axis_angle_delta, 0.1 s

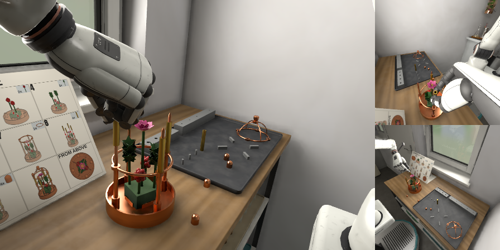R 564 140 235, 35 -36 -87, -71 -70 1, 0, tips 22 52 177, 24 80 179, 9 63 90, -15 61 80, -31 59 73. Base. Camera 228 486 412, 44 -82 -36, -86 -50 11

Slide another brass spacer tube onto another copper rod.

position: 0.0 0.0 -2.5; rotation: 0.86 0.22 0.46 0.3; thumb: 0.2 1.6 -0.5; index: 0.2 -1.6 -0.5; middle: 0.0 0.0 0.0; ring: 0.0 0.0 0.0; little: 0.1 -0.1 0.0
base: 0.0 0.0 0.0
